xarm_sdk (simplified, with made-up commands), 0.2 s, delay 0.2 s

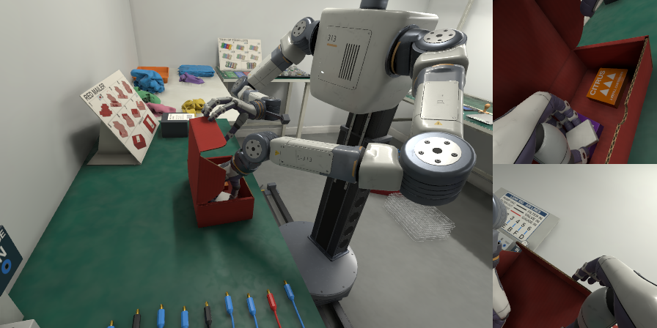R 494 -66 204, 84 14 -53, 52 9 85, 84, tips 15 -6 124, 20 88 127, 4 98 125, -13 100 122, -28 99 105. L 529 42 35, 0 0 -100, -65 76 0, 31, tips 15 -21 124, 21 -66 125, 4 -67 125, -13 -62 122, -27 -64 110. Base. Camera 773 556 496, -45 -73 -52, -87 49 6
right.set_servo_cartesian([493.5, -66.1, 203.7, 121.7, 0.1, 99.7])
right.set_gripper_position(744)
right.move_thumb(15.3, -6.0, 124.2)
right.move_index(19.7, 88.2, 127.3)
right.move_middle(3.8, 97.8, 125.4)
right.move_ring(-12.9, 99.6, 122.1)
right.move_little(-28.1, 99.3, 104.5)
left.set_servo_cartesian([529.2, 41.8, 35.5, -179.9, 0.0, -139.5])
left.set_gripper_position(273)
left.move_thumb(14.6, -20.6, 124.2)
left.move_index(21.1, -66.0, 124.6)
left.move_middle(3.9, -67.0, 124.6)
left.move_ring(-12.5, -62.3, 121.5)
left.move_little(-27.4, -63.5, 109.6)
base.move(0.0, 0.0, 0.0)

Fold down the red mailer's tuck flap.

right.set_servo_cartesian([492.8, -65.5, 211.7, 121.9, 0.2, 99.6])
right.set_gripper_position(783)
right.move_thumb(14.5, -6.1, 125.0)
right.move_index(20.7, 96.4, 126.0)
right.move_middle(3.5, 99.1, 125.3)
right.move_ring(-12.1, 99.2, 122.4)
right.move_little(-28.0, 100.1, 104.8)
left.set_servo_cartesian([529.6, 43.8, 26.6, -180.1, -0.1, -139.4])
left.set_gripper_position(140)
left.move_thumb(16.6, -43.3, 118.7)
left.move_index(20.5, -55.3, 121.7)
left.move_middle(4.0, -61.3, 122.6)
left.move_ring(-11.9, -59.7, 120.7)
base.move(0.1, 0.1, 0.0)
